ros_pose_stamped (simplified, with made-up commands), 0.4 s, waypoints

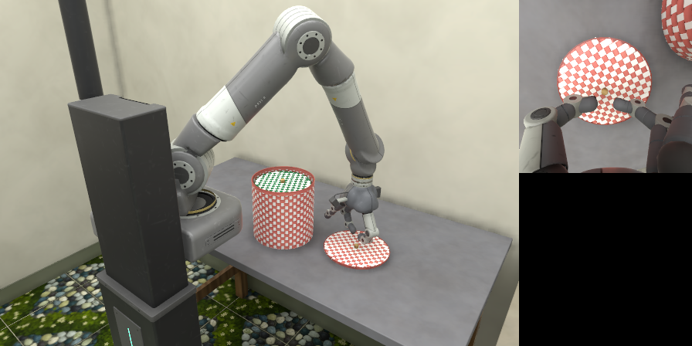R 469 -257 52, 0 0 -100, 49 87 0, 24, tips 0 -25 158, 30 124 157, 0 23 160, -30 125 157. Base. Camera -487 -698 718, 69 60 -41, 64 -77 -3
pose: {position: {x: 0.4687, y: -0.2566, z: 0.0519}, orientation: {x: -0.255, y: -0.967, z: -0.002, w: 0.001}}
gripper: {position: 0.0239}
thumb: {thumb_x: 0.0000, thumb_y: -0.0246, thumb_z: 0.1578}
index: {index_x: 0.0303, index_y: 0.1243, index_z: 0.1572}
middle: {middle_x: 0.0000, middle_y: 0.0226, middle_z: 0.1599}
ring: {ring_x: -0.0303, ring_y: 0.1249, ring_z: 0.1568}
base: {forward: 0.0000, left: 0.0000, turn_left: 0.000}

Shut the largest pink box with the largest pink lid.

pose: {position: {x: 0.4688, y: -0.2561, z: 0.0133}, orientation: {x: -0.255, y: -0.967, z: 0.003, w: -0.001}}
gripper: {position: 0.0237}
thumb: {thumb_x: 0.0000, thumb_y: -0.0240, thumb_z: 0.1579}
index: {index_x: 0.0303, index_y: 0.1244, index_z: 0.1571}
middle: {middle_x: 0.0000, middle_y: 0.0227, middle_z: 0.1599}
ring: {ring_x: -0.0303, ring_y: 0.1242, ring_z: 0.1569}
base: {forward: 0.0000, left: -0.0001, turn_left: -0.001}
